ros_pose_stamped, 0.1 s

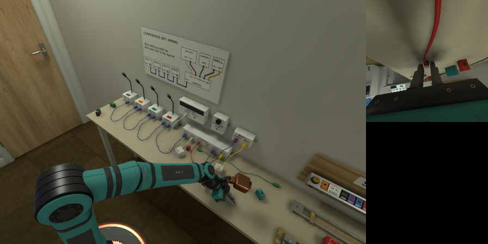R 669 -254 17, 34 -65 -68, 89 46 0, 17. Base. Camera 180 -367 880, 53 54 -65, 74 -67 5
pose: {position: {x: 0.6689, y: -0.2541, z: 0.0174}, orientation: {x: 0.475, y: 0.783, z: -0.208, w: 0.343}}
gripper: {position: 0.0173}
base: {forward: 0.0000, left: 0.0000, turn_left: 0.000}

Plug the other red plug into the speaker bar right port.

pose: {position: {x: 0.6689, y: -0.2541, z: 0.0174}, orientation: {x: 0.475, y: 0.783, z: -0.208, w: 0.342}}
gripper: {position: 0.0000}
